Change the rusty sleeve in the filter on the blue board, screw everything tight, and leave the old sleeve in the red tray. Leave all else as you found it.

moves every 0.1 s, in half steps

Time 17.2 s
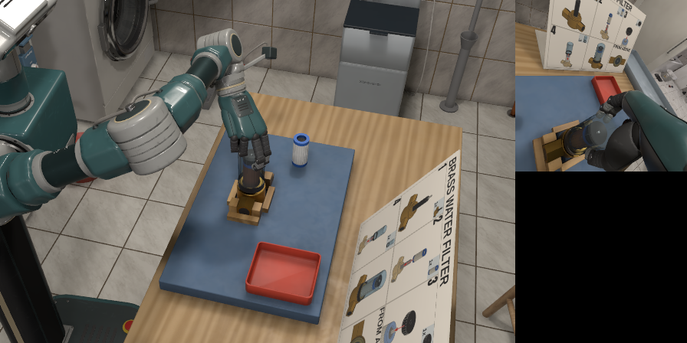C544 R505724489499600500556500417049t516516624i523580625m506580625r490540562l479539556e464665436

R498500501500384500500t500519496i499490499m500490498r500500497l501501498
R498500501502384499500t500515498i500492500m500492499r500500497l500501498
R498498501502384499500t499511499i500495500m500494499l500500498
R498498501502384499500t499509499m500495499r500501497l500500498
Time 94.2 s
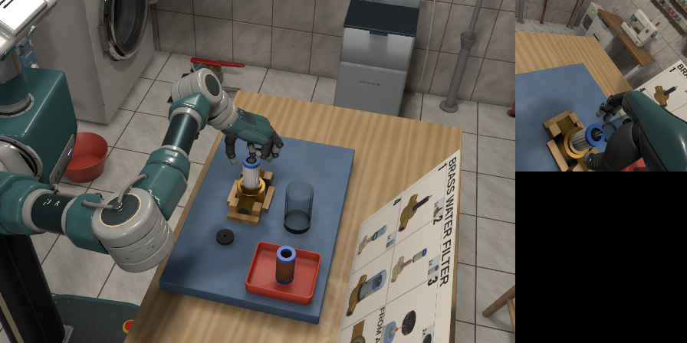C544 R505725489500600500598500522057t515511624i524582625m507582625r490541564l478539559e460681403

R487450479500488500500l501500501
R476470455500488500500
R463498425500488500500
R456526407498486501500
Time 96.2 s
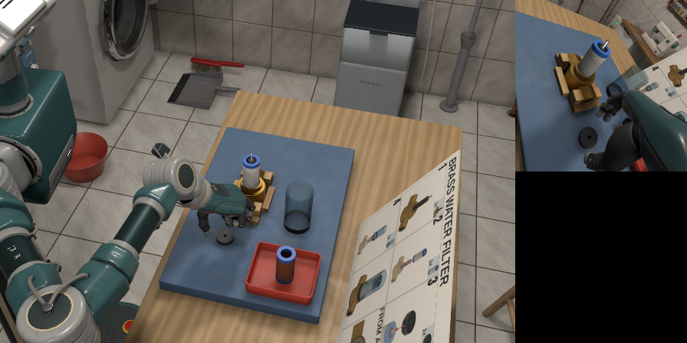C544 R491747460500600500589500545056t515511624i524582625m507582625r490541566l479539560e437699373

R499542502t501517498i499492499m499492498r500500498l500500498
R499534502t500503500i500496500m500496500r500499500l499500500
R499520502t499505500i500492500m500492500r500500501l500500501
Ri500496501m500491501l500500501
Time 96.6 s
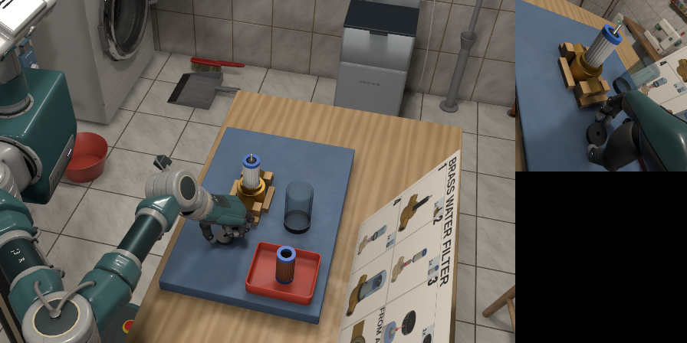C544 R491754460500600500589500545040t515520624i524575625m506575625r490540566l478539559e437703373

R499500502i500496500m500496500
Rt500503500i500495500m500496500
Rt501505499i500496499m500497499
Rt502520495i499490498m500490497r500500497l500500498
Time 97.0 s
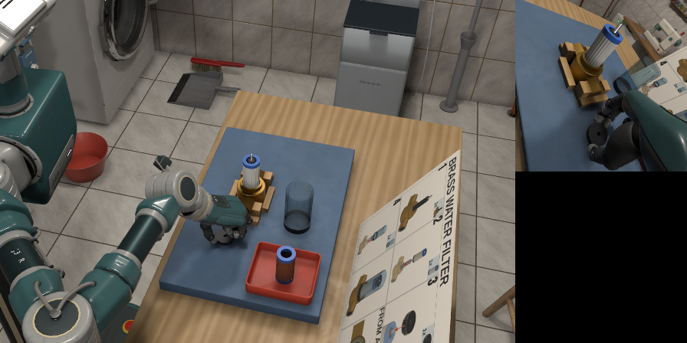C544 R491754460500600500589500545032t515522624i524569625m506570625r490540566l479539560e437703373

R499498502t503533489i498485496m500484494l501500497
R499488502500496500500t503534487i498484495m500483493r500500497
R499470502500490500500t503533488i498483495m499481493r500500497l501501497
R500436506500484500500t503530490i498485496m499482494r500500497
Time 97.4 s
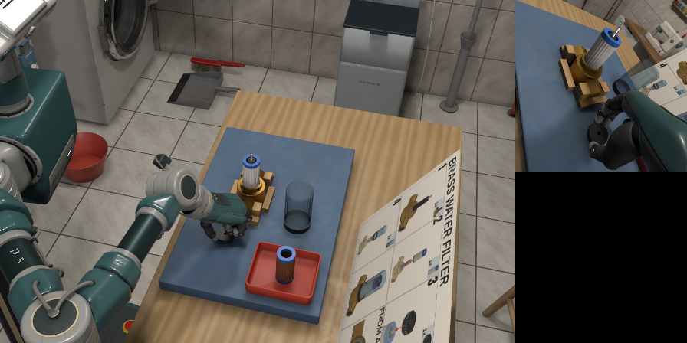C544 R491751460500600500588500548028t515525624i524568625m506569625r490540563l479539556e437702372

R501406512500480500500t502526491i498486496m499484494r500500497l500500498
R508388527500476500500t501522493i498490497m500487495r500500497l500500498e510444514
R516388541498476501500t501517496i499493498m500490497l500500498
R526396559498478501500t500513497i499495499m500492498r500501497l500501498
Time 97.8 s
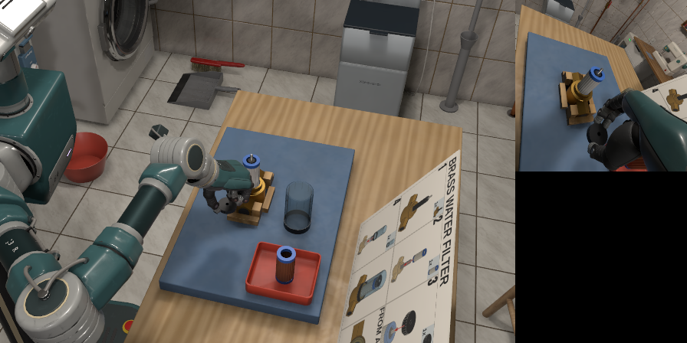C544 R493730464500600500579500561029t515524624i523567625m506568625r490540559l479540554e440691376

R531412576500478500500t500511498i500496499m500493498l500501498
R537434591500478500500t500510498m500494498
R541458596500478500500i500497499r499501499l500501499
R535490583500482500500t501512497i499496499m500493497l500501499
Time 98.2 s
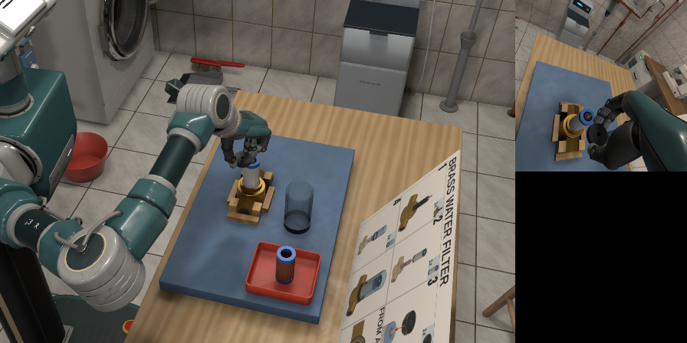C544 R501716482500600499568501573030t515523624i524568625m506568626r490541557l478541552e453684391

R523514558502488499500t501514497i499495499m500492497r499501499
R510520528501494498500t501516496i499494499m500491497r500501499
R501514510t501519495i499492498m500490496
R497506503
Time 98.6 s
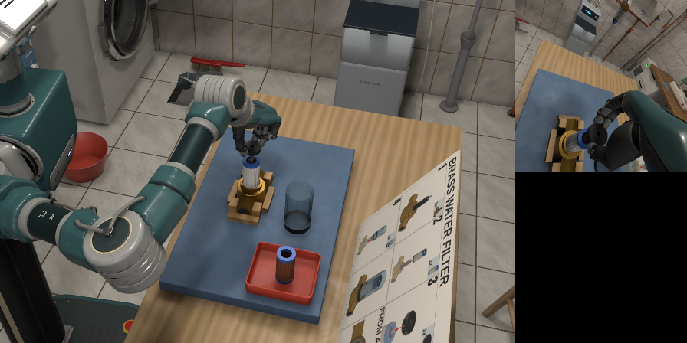C544 R505719489500600499564500577029t515524624i524567625m506568625r490542556l478542551e458686397

hold
R499500502500500500500r500501500
hold
R499500502
R499504502e497496497
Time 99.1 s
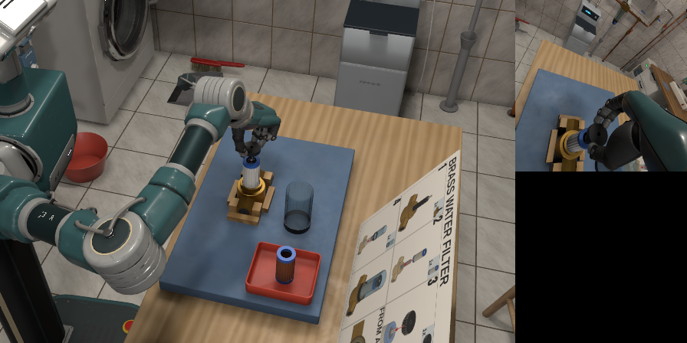C544 R505719489500600500564500577029t515524624i524567625m506568625r490543556l478542551e458686397

R499508502
R498508501
R499510502
R499510502
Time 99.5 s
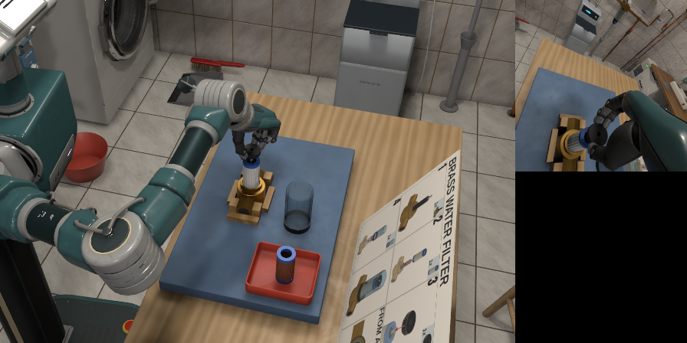C544 R505721489500600500564500577029t515524624i524567625m506568625r490543556l478542551e458686396

R499508502
hold
hold
R499500502
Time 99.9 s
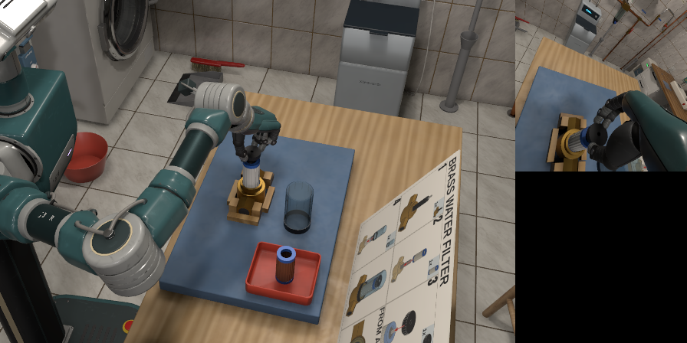C544 R505722489500600500564500577029t515524624i524567625m506568625r490543556l478542551e458686396

hold
hold
hold
R499506502
R499510502
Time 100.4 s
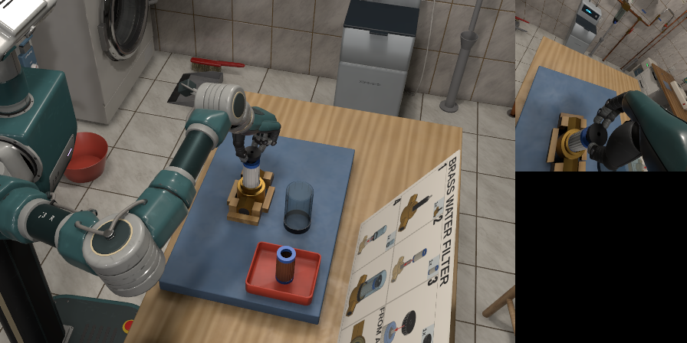C544 R505723489500600500564500577029t515524624i524567625m506568625r490543556l478542551e458687396

R499510502
R499508502
hold
hold
hold
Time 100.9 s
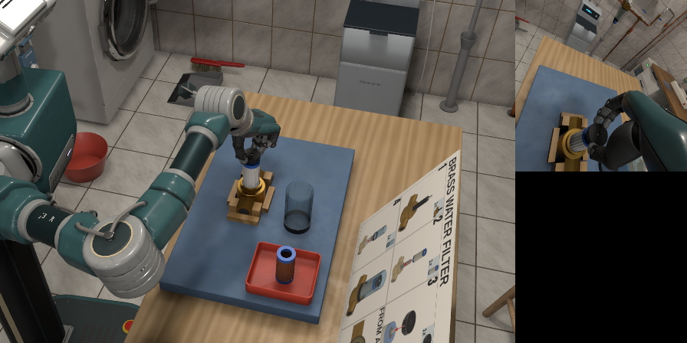C544 R505724489500600500564500577029t515523624i524567625m506568625r490543556l478542551e458687396

R499502502500538500500t500518496i499494499
R499504502500578500500t500516496m500491497
R497504503498602501500i499495499
R497504503498608501500t501515497m499491498
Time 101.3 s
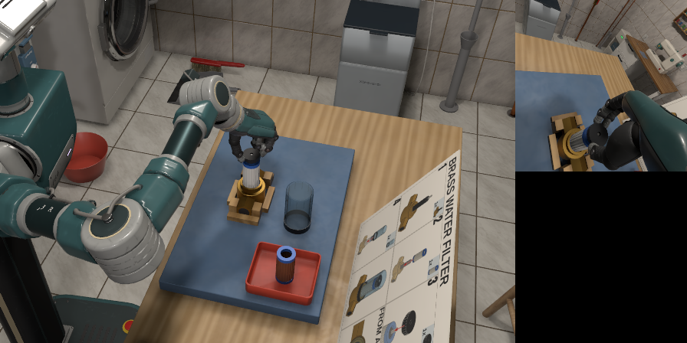C544 R505724489500600500591500542029t514524624i524567625m507569625r490543556l478542551e458680400

R499506502500612500500t501514497
R497506503500612500500t502513497m499491497
R497506503498612501500i500496499
R497508503498610501500m500492497e519466605
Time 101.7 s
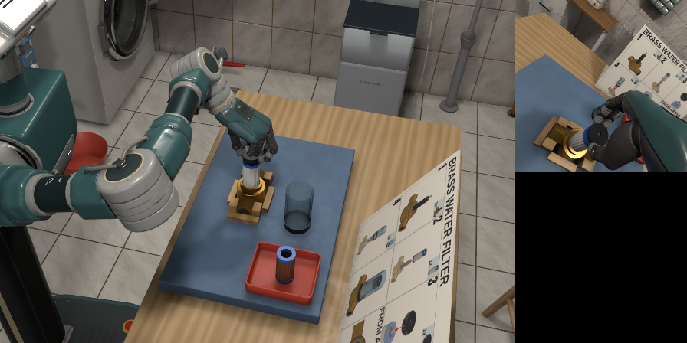C544 R505724489500600501594500465029t514524624i524567625m506569625r490543556l478542551e463671417

R495508504498610501500e499446611
R495506504499612502500t502515497i499494499m500491498e489444612
R495506504499612502500t502517496i499493498m500489497e507492594
R497506503498612501500
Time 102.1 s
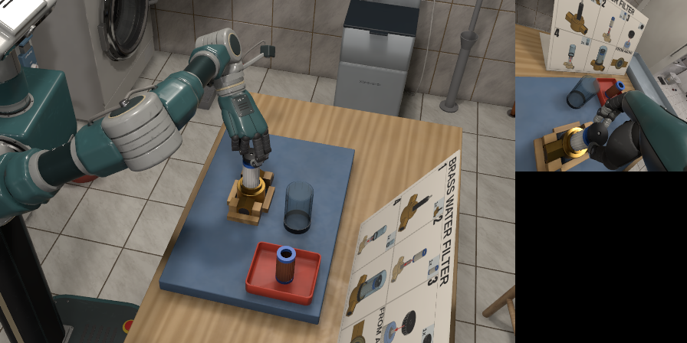C544 R505724489500600500541500409029t515525624i524568625m506569625r490543556l478542551e463663438

R496508501498610501500t501516496e513522571
R495508504501608502500t501514497i499494499m500490497e496498572
R495506506500576500500t500506499i499498500m500496499e491492553
R495506506500536500500t499500500i500501500m500501500
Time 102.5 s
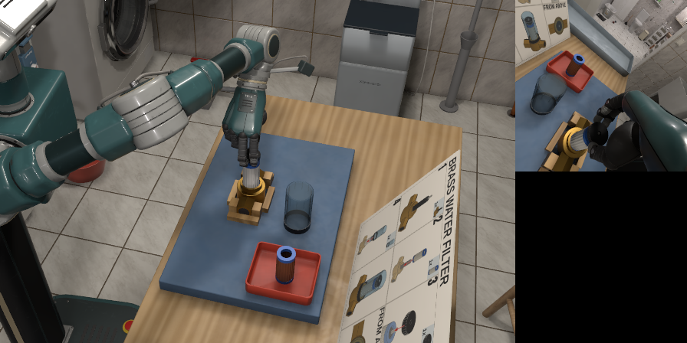C544 R505724489500600500472500404030t515524624i524568625m506569625r490543556l478542551e463664451

R495504504t500499500i500501500m500501500
R496502501501496502500t500498500i500501500m500501500
R496500501500462500500t500498500i500502500m500502500e506506477
R496500501500422500500t500496500i500505500m500504500e514518448
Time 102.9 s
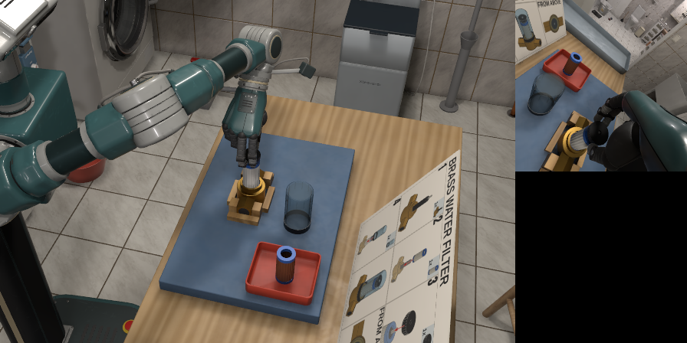C544 R505724489500600500478500402034t515522624i525571625m506572625r490543556l478542551e463664450

R498498501500398500500t500494500i499508500m500506500r500500503l500499501
R500496500500392500500r500498506l501498505e486474437
R497496503499390498500i499503500r500498504l500498504e469454438
R496498501500390500500r500498505l500500504
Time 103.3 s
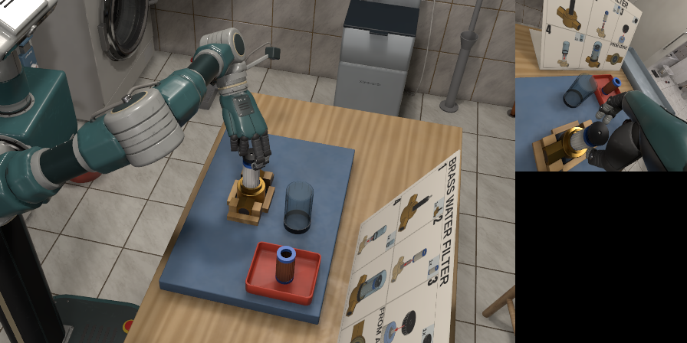C544 R505724489500600500551500414046t515517624i524578625m506578625r490542561l478540555e461661437

R498498501500392500500r500499504l500499504
R500498500502392499500r500499504l501499504
R498498501502392499500r500500502
R498500499500392500500r500500501
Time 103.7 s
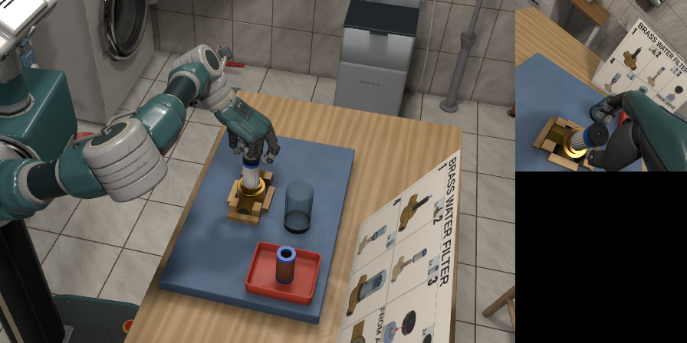C544 R505724489500600500597500476047t515516624i523578625m506578625r490540565l479539559e458662417

R498500501500390500500r500500501
R499500502502392499500t500501500i500498500m500499500
R501500502502396499500t500505500i500493500m500493500
R501500502502402499500i500490500
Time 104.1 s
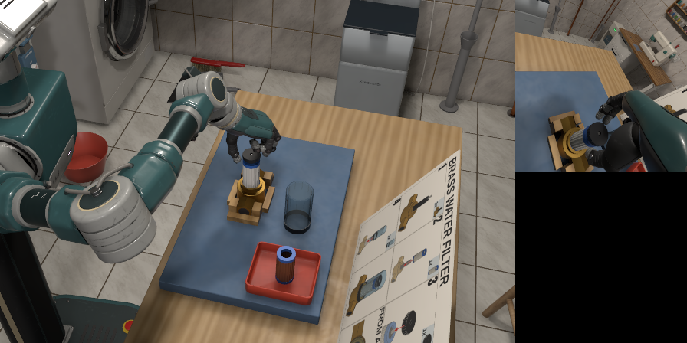C544 R505724489500600499586500551043t515517624i523576625m506576625r490540566l479539559e455674399

R501498502502426499500t500504500i500495500
R501500502502462501500t500503500i500496500m500496500
Rt500503500m500497500
Rt500500501
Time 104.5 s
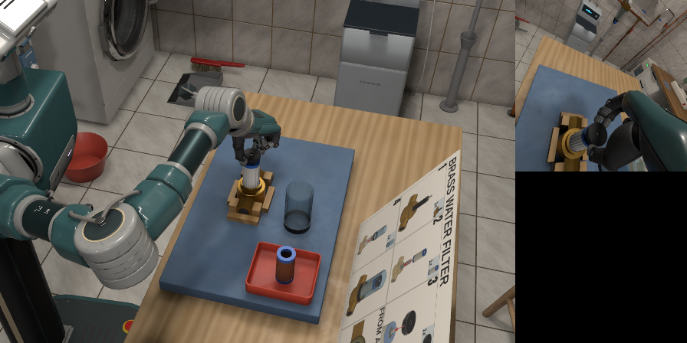C544 R505724489500600500564500577033t515521624i523569626m506569625r490540566l479539559e456681396

Rt501513497i499494498m500495498r500500499l500500499
Rt502527492i499487496m499489495r500500497l500500498
Rt503531489i498485495m499486494l501500497
R497500503t503527491i499486496m499488495r500500497
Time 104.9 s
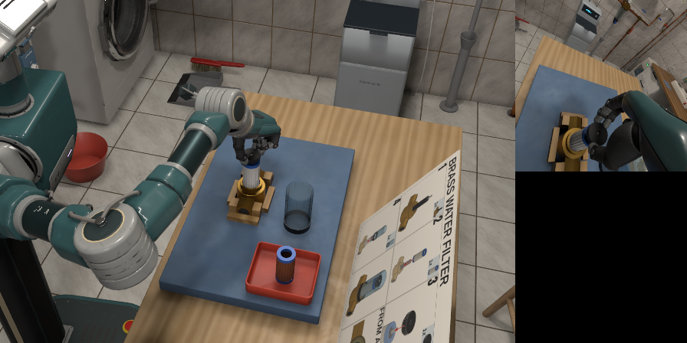C544 R505724489500600500564500577029t515524624i523568625m506568624r490540563l479539557e456681396

R497500503t503523494i498487497m500489497r500500497l501501497
Rt502516496i499490498m500492498r500500497
Rt502514497i499491498m500493498r500500497l500500498
Rt502512498i499493499m500495499r500500497l500500498
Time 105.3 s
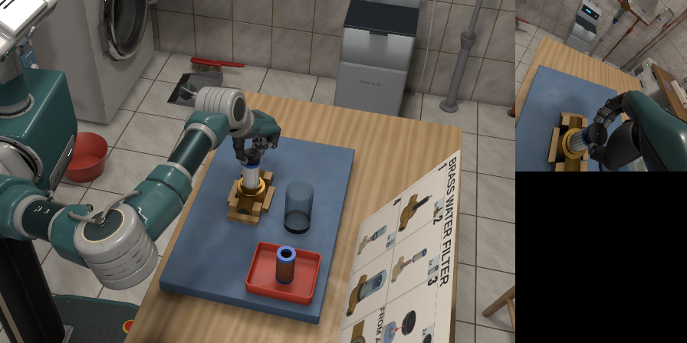C544 R505724489500600500564500577030t515523624i524568625m506568625r490540560l479539554e456681396

R497502503498506501500t502509498i499494499m500496499l500500498
R497502503498536501500r500501497l500501498
R497502503498570501500t502510498m500495499
R497504503500594500500t502512497i499493498m500494498l500501499
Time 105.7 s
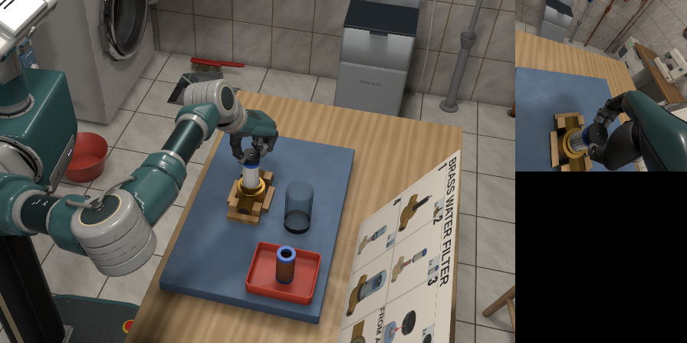C544 R505724489500600500585500552030t515523624i524568626m506568625r490541557l479540552e455676398

R497504503500604500500t502514497i499492498m500493498r499501499l500501499e506434563
R497504503498610501500
R497506503498616501500t503516497i499491498m500492498r499502499
R497506503498618501500l500501500
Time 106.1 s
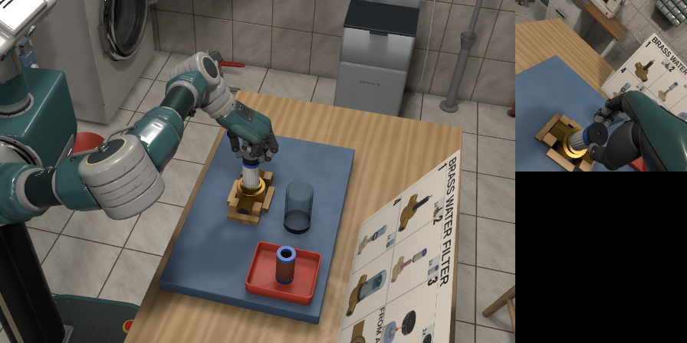C544 R505724489500600501597500475030t514523624i524568625m506568625r490542556l478541551e457664414

R497506503498618501500
R497506503498618501500t503515497e520490609
R497506503498618501500t503514497m500493498
R497506505498616501500t503513497i499492498e533542582
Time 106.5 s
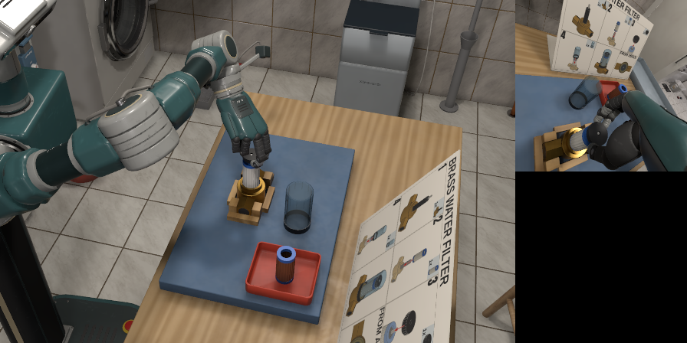C544 R505724489501600500546500411030t515523624i524568625m506568625r490543556l478542551e461661435

R497506505501616502500t502512497m500494498
R497506503501596502500t501507499i499496499m500496499e513524559
R497506503500554500500t500501500i500499500m500499500
R497504505500518500500t500499500i500501500m500501500
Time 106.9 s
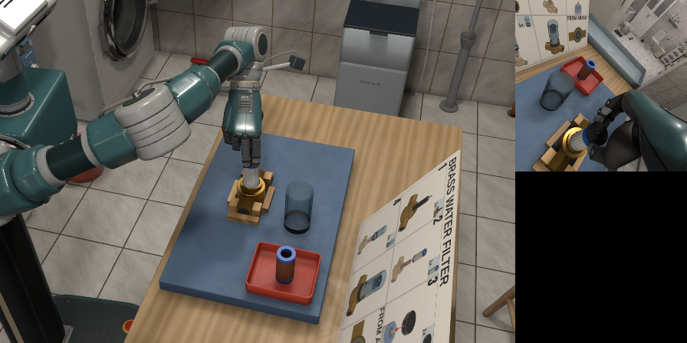C544 R505724489501600500494500400032t515522624i524569626m507569625r490543556l478542551e465666446

R497504503t500499500i500501500m500501500
R497502503501478502500t500498500i500502500m500502500e503504489
R497500503500434500500t500497500i500502500m500502500
R499498502500400500500t500494500i500508500m500508500r500499502l500499501e485474444
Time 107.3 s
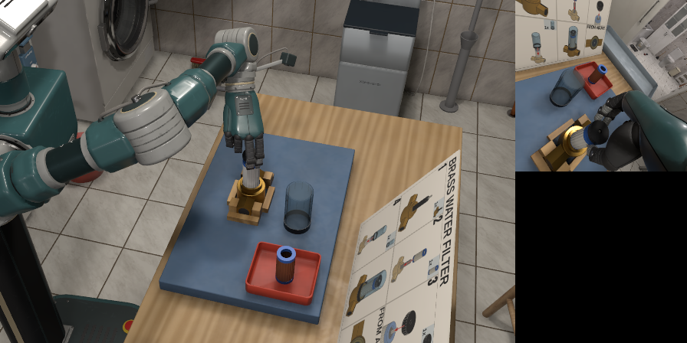C544 R505725489500600500524500403037t515520624i524573626m507572625r490543556l478542551e465666443

R498496501499386498500i499508500m500508500r500498506l501498505e475464430
R498498501500384500500i500505500r500499505l500499503
R498498501500384500500m500501500r500499503l501498505
R500498500500384500500i500499500r500500502l500500503
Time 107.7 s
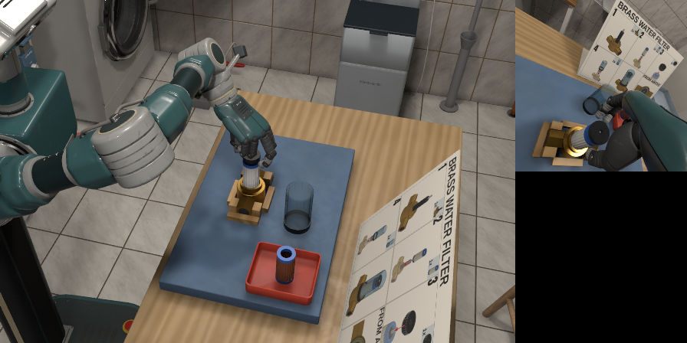C544 R505725489500600499588500453048t515516624i524579626m507579625r490541561l478540556e460661426

R498498501502384499500e480528389
R498498501502386499500r500500502l500500502
R498498501502388499500r500500502
R500500500502392499500t500504500i500495500m500495500r500499503l501499502
